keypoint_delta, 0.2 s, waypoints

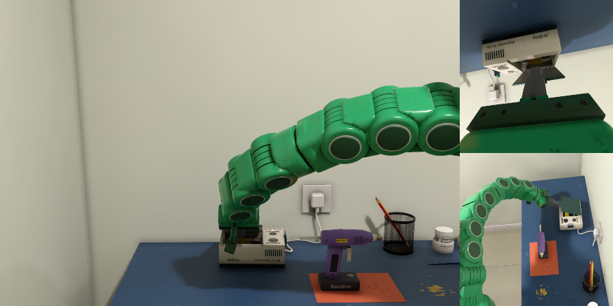R 19 476 1259, 4 65 76, -100 0 5, 0. Camera 584, 0 21 98, 100 1 0

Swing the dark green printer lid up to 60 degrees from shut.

R505441539500498502500498502
